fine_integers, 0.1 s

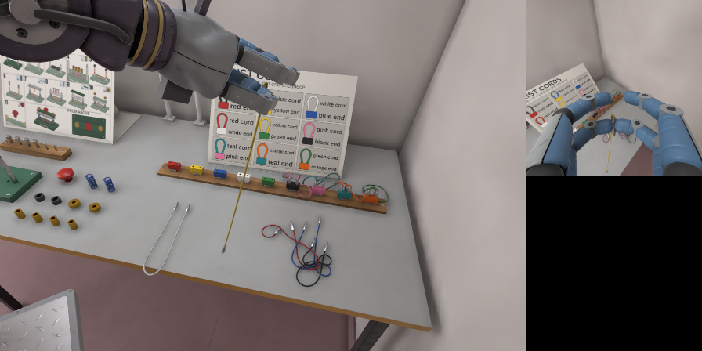R 793 51 455, 87 11 -47, 10 -99 -4, 16, tips 18 -11 141, 18 21 144, -18 8 131, -18 -10 131. Camera 601 -259 622, 38 63 -67, 87 -49 3
79251,5086,45477,-26250,-994,-15619,1638,1850,-1119,14094,1842,2119,14432,-1842,811,13072,-1842,-954,13073

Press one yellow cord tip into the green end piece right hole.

74307,6804,45505,-25798,-1661,-15766,1623,1849,-1113,14094,1842,2110,14437,-1842,-1868,10940,-1842,1753,10935
